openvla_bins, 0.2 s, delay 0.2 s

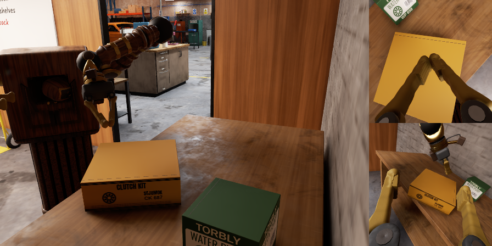R -497 -62 794, 94 -7 35, 35 24 -90, 100. L -216 -3 804, 36 87 -33, -87 19 -45, 0. Camera 478, -2 -94 -34

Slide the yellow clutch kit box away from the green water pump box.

128 128 128 128 128 128 255 102 151 119 128 128 128 1
